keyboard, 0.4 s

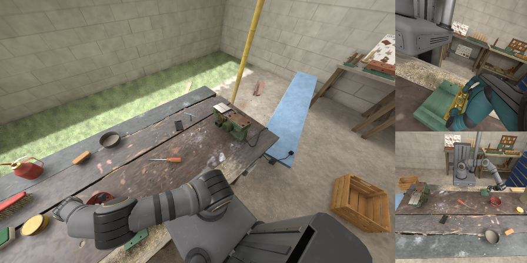R -319 696 33, 38 90 22, 51 -1 -86, 26, tips 15 13 91, 13 67 91, 6 37 53. Base. Head -38 52. Camera 1559, 0 78 62, 100 0 0

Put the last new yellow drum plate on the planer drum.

> a6 r4 w15 e16 j1 x15
